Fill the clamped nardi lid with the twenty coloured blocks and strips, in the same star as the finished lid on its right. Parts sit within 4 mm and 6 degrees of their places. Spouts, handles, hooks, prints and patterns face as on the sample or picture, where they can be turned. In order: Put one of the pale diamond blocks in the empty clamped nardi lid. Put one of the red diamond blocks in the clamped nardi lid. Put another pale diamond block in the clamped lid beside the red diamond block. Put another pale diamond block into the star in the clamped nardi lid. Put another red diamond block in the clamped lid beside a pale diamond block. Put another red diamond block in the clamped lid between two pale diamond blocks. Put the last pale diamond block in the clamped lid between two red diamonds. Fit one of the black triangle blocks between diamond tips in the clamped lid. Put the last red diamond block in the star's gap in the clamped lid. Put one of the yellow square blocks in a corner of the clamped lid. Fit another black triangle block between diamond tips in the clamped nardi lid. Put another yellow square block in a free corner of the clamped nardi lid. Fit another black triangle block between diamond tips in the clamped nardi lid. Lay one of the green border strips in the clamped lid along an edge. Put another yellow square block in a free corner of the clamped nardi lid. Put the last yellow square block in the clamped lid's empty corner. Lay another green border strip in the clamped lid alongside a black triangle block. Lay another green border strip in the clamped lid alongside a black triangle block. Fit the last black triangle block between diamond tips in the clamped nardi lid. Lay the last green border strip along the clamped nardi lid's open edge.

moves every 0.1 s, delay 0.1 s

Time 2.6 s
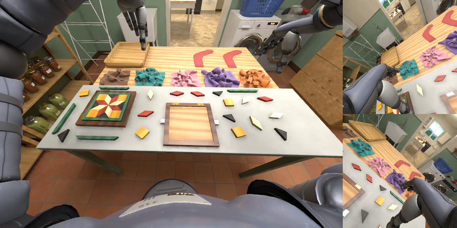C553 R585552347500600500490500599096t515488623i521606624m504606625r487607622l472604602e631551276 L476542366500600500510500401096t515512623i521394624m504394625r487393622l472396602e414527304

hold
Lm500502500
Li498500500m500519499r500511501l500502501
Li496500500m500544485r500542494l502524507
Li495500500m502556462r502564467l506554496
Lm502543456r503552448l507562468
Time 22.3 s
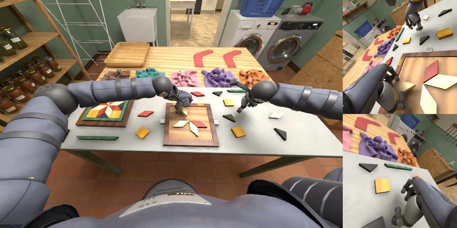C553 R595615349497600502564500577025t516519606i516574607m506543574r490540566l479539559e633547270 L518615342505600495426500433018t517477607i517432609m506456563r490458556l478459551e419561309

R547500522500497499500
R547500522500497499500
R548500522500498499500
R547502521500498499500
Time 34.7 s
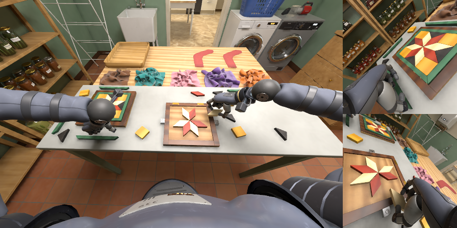C553 R552612335496600495433501574018t517524607i517569608m506544563r490542556l478541551e633547272 L424614314501600502596500473024t516480607i516426608m506457574r490460566l479461560e379536280

R466510498500499501500 L443499497499490501500e475505454
R477509498 L444499497499490500500
R489505499500500501500 L444501497500491500500
R496501500 L444504497500491501500
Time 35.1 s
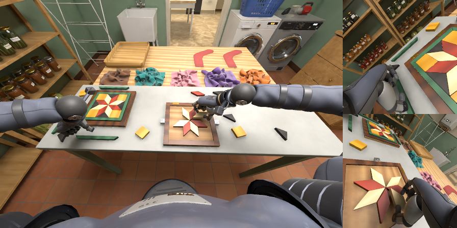C553 R536615334495600495432501573018t517524607i517569608m506544563r490542556l478541551e626545286 L399614313501600501599499487024t516480607i516426608m506457574r490460566l479461560e367539259

R500500500 L448508497500491501500
L455512498499492501500e494515479
L465512499499494501500e496513486
L476510499500496501500
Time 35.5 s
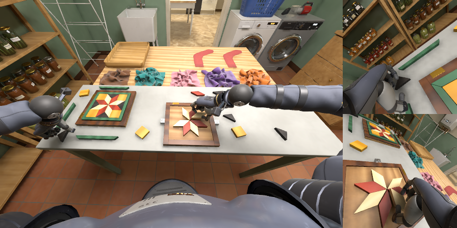C553 R535616334495600495432500573018t517524607i517569608m506544563r490542556l478541551e625546287 L377618312500600500600500499024t516480607i516426608m506457574r490460566l479461560e363546246

L488505500
hold
L501500500
hold
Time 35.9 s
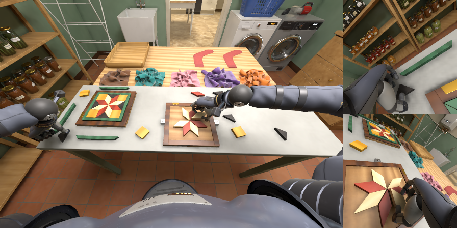C553 R535616334495600495432500573018t517524607i517569608m506544563r490542556l478541551e625546287 L370621312500600500600500503024t516480607i516426608m506457574r490460566l479461560e362548244

hold
hold
R501501499 L501503499
R502503499501500500500 L501506499
R501506499 L501507499
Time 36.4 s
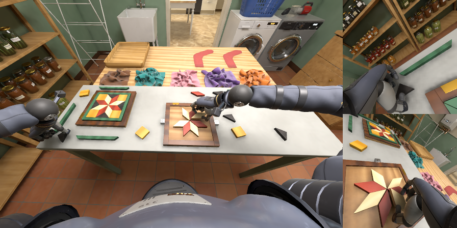C553 R536616334495600495432500573018t517524607i517569608m506544563r490542556l478541551e625546287 L371621312500600500600500503024t516480607i516426608m506457574r490460566l479461560e362548244

R500507499 L500506500t501495500i501505500
R498506500 L500505500t501494500
R497504499 L500503500i501505500
R497503499 Li500505500
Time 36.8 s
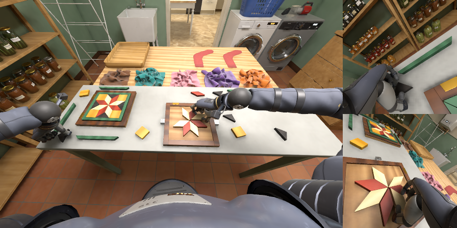C553 R535619334495600496432500573018t517524607i517569608m506544563r490542556l478541551e625547287 L371624312500600500600500503019t517477607i517430608m506457574r490460566l479461560e362549244

R497502499t500505498i501494498m500501500r500501499l500501500 Li500505500
R498501499t500502499i500498499m500501500r500501500l500501500 Lt500502499i500502499r500500499
Rt500499500i500501500m500499500r500499500l500499500 Lt500498498i501504498m500500498r500500498l500500498
Rt500497500i500502500m500499500r500499500l500499500 L500497500t500495498i501505497m500500497r500500497
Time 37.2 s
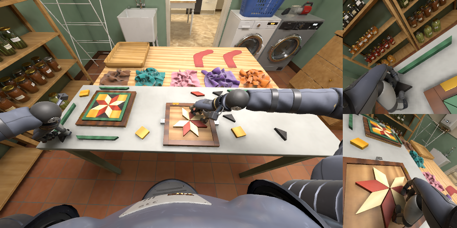C553 R534620333495600496432500573018t517524607i517569608m506545563r490543556l478542551e625548288 L371624312500600500600500503017t517477607i517433608m506457574r490460566l479461559e363549245

R501498501t500496501i500504500 L501492500m500500497r500500497l501500497
R501490505500502499500t499496500i499505500m500500504r500499502l501499502 L504487500500501500500t500493498i501507498m500500497r500500497
R502482512500505499500m500500506r500499506l501499505 L508484500500502500500i501508497m500500497r500500497l501499497
R503485521501508500500t500500499m500500508r500499505 L517483500500505500500m500500497r500500497
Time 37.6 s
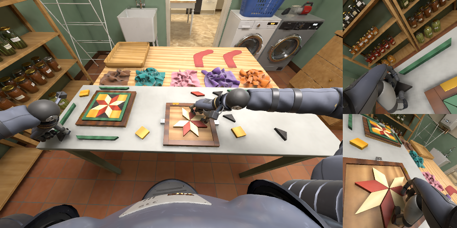C553 R535617335495600496433500575024t516520607i516573608m506544565r490541557l478540552e624546288 L372620312500600500600500502017t517476607i517432608m506457570r490460563l479461556e362548244

R505494528501511499500m500500506 L528484500500508500500
R506500536501514499500m500500505r500500502l500500502e488497515 L539484500500512500500m500500497r500500497l500500498
R507501542501517499500m500500503r500500502e486495518 L547485500500515500500e504490516
R507500544501517499500m500500502l500500502 L553490500500516500500
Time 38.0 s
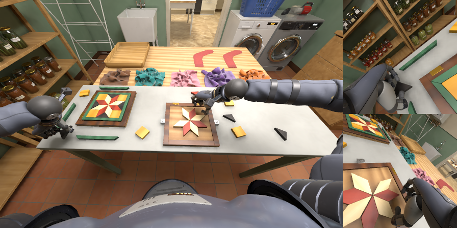C553 R537615348496600498448500585024t517520606i516574608m506544573r490540562l478540557e620544294 L385613312499600501599501488017t517476607i517432608m506457567r490460559l479460554e363546247

R506500544501517498500r500500502 L555496500501517500500m500500497r500499498l500499498
R507501544501518498500r500500502l500500502 L556501500500517499500
R507503544501518498500r500500502 L556501500500517499500e515492540
R506507541501516498500r500500502 L556500500500517499500m500499499r499499499l500499499e519489543
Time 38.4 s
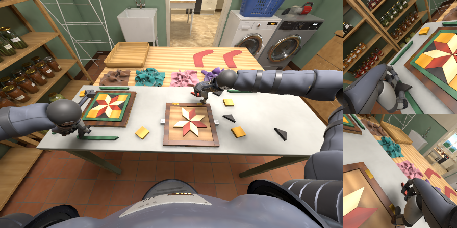C553 R540615367497600499471500596024t517520606i516574608m506544574r490540565l478539559e613545302 L409612312500600501593501464017t517476607i517432608m506457564r490459557l479459552e368543263

R505512536501514499500 L557500500501517499500e523492545
R505513527501511499500 L557500500501517499500e528496546
R503510518501507499500 L556500500500518499500m500499500r500498499e533495545
R501505509 L556499500500518499500
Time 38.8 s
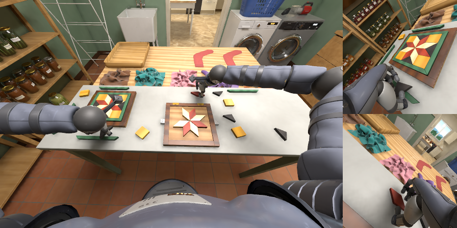C553 R542619380499600500489500599024t517520606i516574608m506544574r490540566l478540559e606547308 L430612311500600502583501444017t517476607i517432608m506456563r490459557l478458551e377540277

R501501502501501500500 L556500499500517499500
L556500499500517499500
R500500499 L556500500501517499500e544499534
Re498497500 L556500500501517499500e546497531
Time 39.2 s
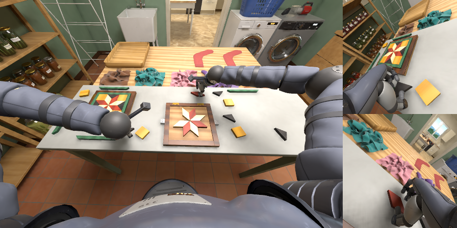C553 R542621382499600501492499600024t517520606i516574608m506544574r490540566l478540559e605548309 L457612311502600502563501423017t517476607i517432608m506455563r490457556l478458551e399540299

L556499500500517499500e545499526
L556499500500518498500e545501520
L556500500500518498500e542503517
L555500500501517499500e542501515
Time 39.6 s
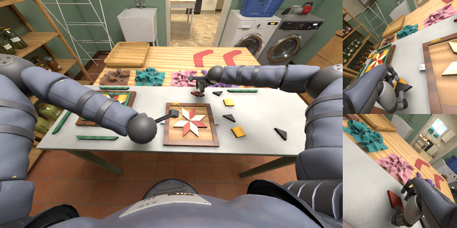C553 R542620382499600501491499600024t517520606i516574608m506544574r490540566l478540559e605547309 L478611311503600502545500410017t517476607i517432608m506455563r490457556l478458551e414539307

L555500500501517499500e544501511
L556500500500517499500e542501508
L555500500500517498500e538502505
L551504500500516498500e533507504
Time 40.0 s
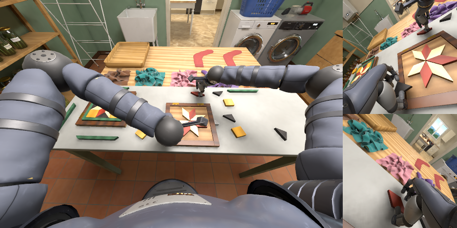C553 R542621382499600501491499600024t517520606i516574608m506544574r490540566l478540559e605547309 L502612311505600501521500402017t517476607i517432608m506455563r490457556l478458551e433540312

L545508500500515499500e527523503
L534510500500511499500e516531503
L522510500500507499500e508531501
L510505501e504516500
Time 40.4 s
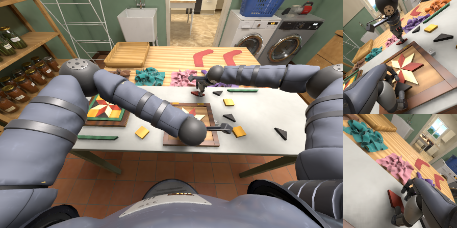C553 R542621382499600501491499600024t517520606i516574608m506544574r490540566l478540559e605547309 L522615311506600500499500400017t517476607i517432608m506455563r490457556l478458551e445551313

Le500507500
L500500500
hold
hold
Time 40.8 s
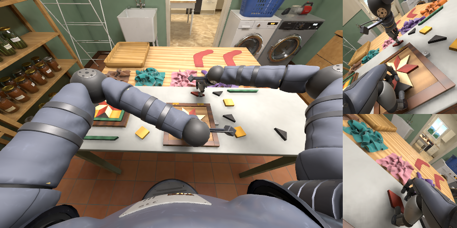C553 R542621382499600501491499600024t517520606i516574608m506544574r490540566l478540559e605547309 L524616311506600500497500400017t517476607i517432608m506455563r490457556l478458551e446552314

R500503500 L499502500499501502500
R500506500499501500500 L498505500497501503500e498508500
R500507499 L499507501498501503500e497515500
R500507500t500504500i501495499 L499508501e499516499
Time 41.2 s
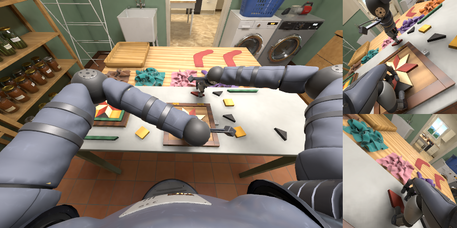C553 R542622382499600500492500600024t517520606i516574608m506544574r490540566l478540559e604548309 L524617311504600498496498400017t517476607i517432608m506455563r490457556l478458551e446554314

R499505500t500505500 L500505501e498513499
R499503499i501495500 L500503501e497512499
R500501499t500503500i500495500 L500502502e497511499
Rt500499500i499500500 L499502502t499495498i501506498e496511499
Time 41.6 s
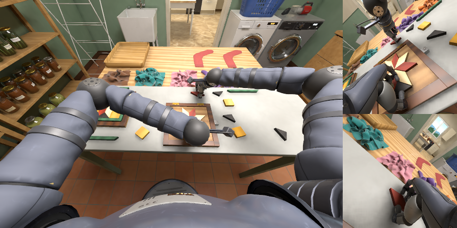C553 R542624382499600500492500600018t517524606i517570607m506544574r490540566l478540559e604549310 L524620311503600497496497400017t517476607i517432608m506455563r490457556l478458551e445560313

Ri500498499r500500499l501500500 L500501502t500498499i501502499e499512498
R500500500t500503498i501496498m500500497r500500497l501500498 L500501500t500501500i500499500e499512498
R500496500t500502499i501497499 Lt500503500i500498500e499510498
R500492499t500504499i500495499m500500497r500500497l500500497 L499498500t500504501i499496500
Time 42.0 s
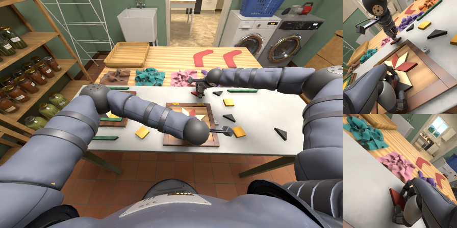C553 R542624382499600500492500600018t517523606i517569607m506544573r490540565l479540559e604549309 L524620312503600497496497400018t517476607i517432608m506455563r490457556l478458551e444565312

R498487497t500505499i500494499m500500497r500500497 L493489500500502500500t499505500i499495500e493491501
R495485493i501493498m500500497l500500498 L486482500500504500500t499502500i499495500m500501505r500502504l500502504e483485502
R490483486500501501500t500507498i501492497m500500497r500500497l501501498 L476485501500507500500t498508504i498490504m500500506r500501504l500501503e470486500
R485483477 L466494501500510500500t499507504m500500506r500502507l501502506e457491496
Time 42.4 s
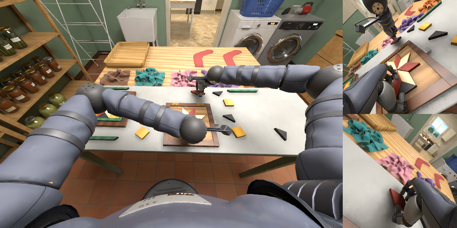C553 R541619381499600500492500600018t517524607i517568608m506544569r491540562l479540556e605547309 L521616312503600498493498400025t516481607i516427608m506455564r490458557l478459551e440563312

R479483468500502501500m500500497r500500497l500501498 L456499502501513501500t499506503i499494503m500500506e444491491
R475485460500503501500 L449500502501515501500m500501505r500500504l500500503e434488484
R472490456500503502500m500500497r499501497l500500498 L447500502501516501500m500501504r500500502l500500502
R471496454499503502500 L447500501501516500500r500500502l500500502
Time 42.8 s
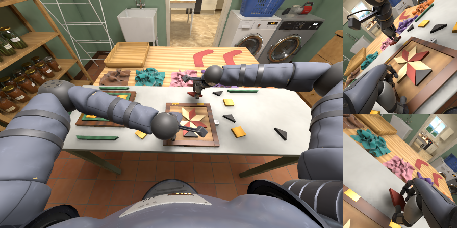C553 R533613368497600500495500600018t517524607i517568608m506544566r491540559l479541553e606543308 L503614313501600498475499403035t515488611i515419612m506456572r490459563l479461557e418558309

R471500453499503502500m500501498l500501498e487499509 L447500502501516500500
R471501454500504502500e483499512 L448501502501515500500r500500502
R472504457500503502500r500502499e478501514 L451506502501514501500
R476509462499502501500e477506514 L457511502501513501500
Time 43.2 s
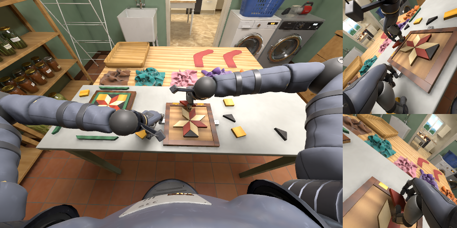C553 R521612348494600501501499600018t517524607i517568608m506545563r490541557l478542552e601543311 L481615314501600500453500412035t515488611i515419612m506457574r490459565l478461559e388554292

R482510471499502501500 L467512502500510500500
R488509480 L478510501500506500500
R494505490 L489506501500503500500
hold
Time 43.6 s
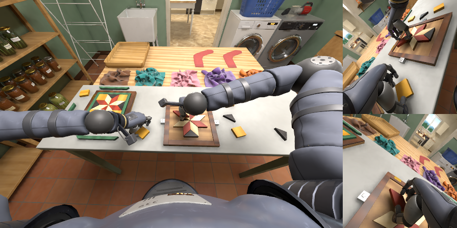C553 R513615335493600501503500600018t517524607i517568608m506545563r490543556l478542551e594546316 L467619315500600501441501419035t515488611i515419612m506457574r490459566l478461559e375553276

hold
hold
R500503500 L501504500
R500505500501500499500 L502508500500500501500
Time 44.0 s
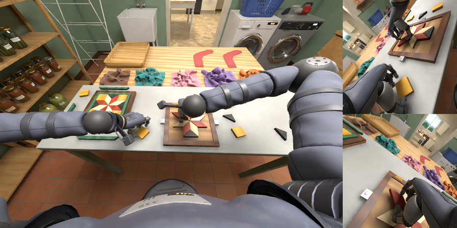C553 R512616335493600500503500600018t517524607i517568608m506545563r490543556l478542551e593547316 L465620315500600500440501420035t515488611i515419612m506457574r490459566l478461559e374554275

R501507500 L501510500
R501507500 L500509500t501496496i501504496
R502507499 L500506500t501495495i501505495
R503505499 L501503500i501504496
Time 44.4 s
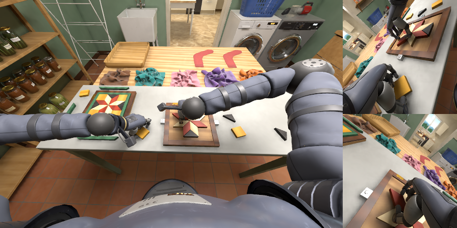C553 R512618335494600501503499600018t517524607i517568608m506545563r490543556l478542551e592548316 L466624315499600500440500420034t515487610i515420611m506457574r490459566l478461559e375556276

R503503499 Lt501496498i501503499
R503502499t500505498i501494498 Lt500499500i500502500
Rt500502499i500498499 Lt500497500i501504499m500500499r500500498
R500501499t500499500i500501500 Lt500497500i501505499m500500497r500500497l500500498
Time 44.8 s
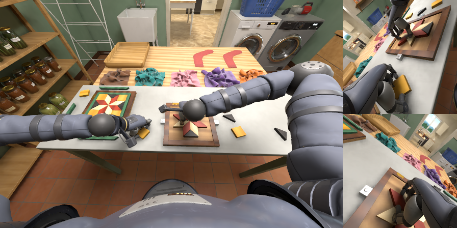C553 R513620334494600501503499600018t517524607i517568608m506545563r490543556l478542551e593550316 L466624315499600500440500420028t516483607i516423608m506457574r490459566l478461559e375556276

Rt500497500i500502500 L499496500t500496499
R501498500t500496500i500504500 L500492500i500505499m500500497r500500497l501500497
R506489500500502500500t499495501i499505500 L503488500500499500500t500495499i500505499m500500497r500500497e501492503
R513481501500504500500t499498500m500499503r500499502l500499501 L507485500500497500500t500495499i500506498m500500497l501499498e503490507
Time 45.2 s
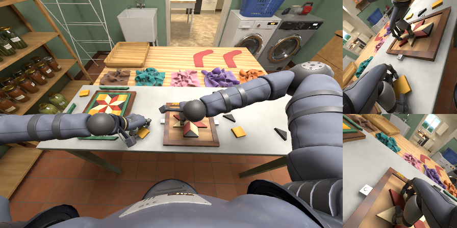C553 R514620334494600501503499600021t517521607i517570608m506545563r490543556l478542551e594549316 L466623315500600500440500420027t516482607i517424608m506456571r490459563l478461557e375555276

R524485501500506499500t500499500m500499506r500497503l500500503 L513483499500494499500t500494499i501507498m500500497r500500497l500500498
R533494502500509499500m500498507r500498506l500499503 L520483499500492499500
R541500503499511499500t500500499m500500506r500499504l501498506 L529484499499489499500t500493498i501508498m500500497r500500497l500500498
R547500504499513499500m500500505r500500503e532498476 L535484500499486499500e537498541
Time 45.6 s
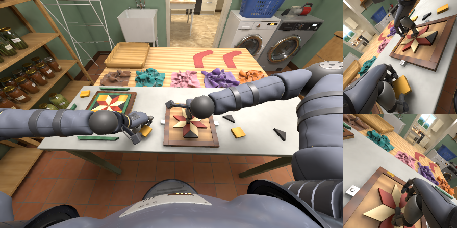C553 R523616335494600502512499599025t516519607i516574608m506543569r490540559l478541554e601547312 L471617315501600500446501416027t516482607i516424608m506456567r490459560l479460554e379554281

R550501504500514499500r500500502l500500503e533497473 L539490499499484498500e545501543
R550500503500514499500m500500502r500500502l500500502e532500470 L541495499499483498500m500499498r500499498l500499498e551504541
R550499503499514498500m500500501r500500502e531501469 L541498499500482498500
R550500503499513498500r500500502e527502468 L541501499500483498500
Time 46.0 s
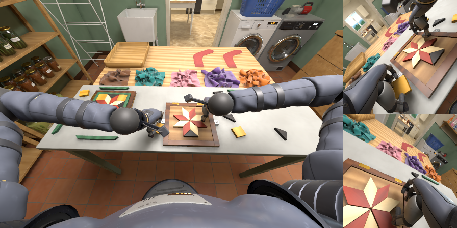C553 R543615336496600502532499595025t516519606i516574608m506543573r490540563l478540558e615546300 L487611314503600499467500406027t516482607i516424608m506456565r490459558l479460553e396553298

R550502504500513498500r500500502e526504467 L538505499500484498500m500499499r499499499l500499499
R549504504500514499500r500500502e521504469 L533509499500486499500
R545509503499513499500 L525511499500490499500
R539512503499511499500 L516510499500493499500
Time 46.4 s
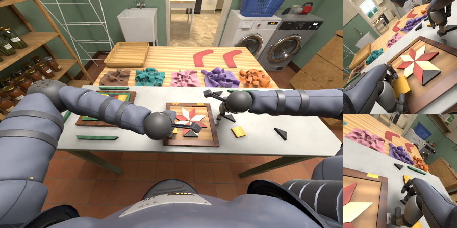C553 R565616338498600502550500587025t516519606i516574608m506543574r490540565l478539559e626547286 L503614314506600500490501401028t516482607i516424608m506455563r490458556l478458551e419558309

R529512502500508499500 L507506499
R520509501500506499500 L502502500500499500500
R510506500
R503502500
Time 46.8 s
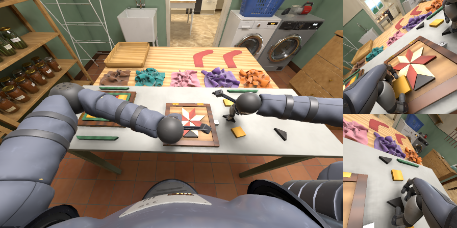C553 R578621338499600501561500580025t516519606i516574608m506543574r490540566l478539559e630550278 L508617314506600500496501400028t516482607i516424608m506455563r490458556l478458551e426562311

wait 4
R499499500
hold
hold
hold
